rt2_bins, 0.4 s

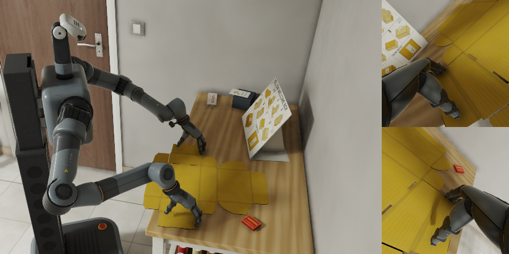R 410 -433 804, -12 5 -99, 90 -41 -13, 96, tips 17 -13 122, 29 106 123, 6 108 125, -18 107 121. L 581 -15 803, -11 6 -99, -87 47 13, 96, tips 17 13 122, 29 -106 123, 6 -107 124, -18 -107 121. Base. Camera 44 -1441 1870, 30 80 -53, 95 -32 6

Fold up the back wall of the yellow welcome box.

0 105 139 128 128 128 118 0 128 128 128 128 128 128 128 127 127 128 128 128 128 128 128 128 128 128 0 128 128 128 128 128 128 128 128 128 128 128 128 128 128 128
